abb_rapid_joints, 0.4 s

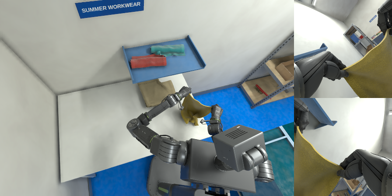R joints -1 11 -36 132 -48 -68 46, 471 -99 243, 66 -10 -74, 73 -15 67, 1, tips 14 31 105, 19 45 106, 3 45 107, -11 38 102, -24 40 92. L joints 28 42 -41 112 35 -23 16, 555 78 244, 50 -44 -74, -58 47 -67, 0, tips 13 -34 106, 19 -44 106, 3 -45 105, -11 -38 102, -23 -40 92. Torso joints 811. Base. Camera -71 332 1214, 47 4 -88, 19 -98 6
T_ROB_R: MoveAbsJ [-0.7,10.6,-36.4,132.4,-47.6,-67.6,46.1], vmax, fine, tool0;
T_ROB_R: g_MoveTo 1.1;
T_ROB_R: Set_thumb [13.6,31.2,105.2];
T_ROB_R: Set_index [18.7,44.5,106.3];
T_ROB_R: Set_middle [2.7,45.3,106.7];
T_ROB_R: Set_ring [-10.5,38.4,101.9];
T_ROB_R: Set_little [-23.5,39.8,92.1];
T_ROB_L: MoveAbsJ [27.8,42.5,-41.5,112.3,35.3,-23.5,16.1], vmax, fine, tool0;
T_ROB_L: g_MoveTo 0.0;
T_ROB_L: Set_thumb [13.0,-34.0,105.7];
T_ROB_L: Set_index [18.9,-44.1,106.1];
T_ROB_L: Set_middle [3.1,-44.5,105.3];
T_ROB_L: Set_ring [-10.9,-38.4,102.3];
T_ROB_L: Set_little [-22.8,-39.8,91.9];
Set_torso [810.8];
Set_base [0.0,0.0,0.0];

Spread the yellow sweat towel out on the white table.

T_ROB_R: MoveAbsJ [3.9,13.6,-33.7,135.0,-38.9,-64.1,40.9], vmax, fine, tool0;
T_ROB_R: g_MoveTo 0.6;
T_ROB_R: Set_thumb [15.7,58.8,92.3];
T_ROB_R: Set_index [15.9,28.6,99.2];
T_ROB_R: Set_middle [3.8,35.5,101.5];
T_ROB_R: Set_ring [-10.5,38.5,101.7];
T_ROB_L: MoveAbsJ [20.9,37.3,-30.9,119.4,23.4,-30.3,21.3], vmax, fine, tool0;
T_ROB_L: Set_thumb [15.6,-62.0,92.0];
T_ROB_L: Set_index [15.8,-26.8,99.0];
T_ROB_L: Set_middle [3.7,-38.6,102.3];
T_ROB_L: Set_ring [-10.8,-38.8,102.2];
T_ROB_L: Set_little [-22.7,-39.8,91.8];
Set_base [0.1,-0.1,0.0];
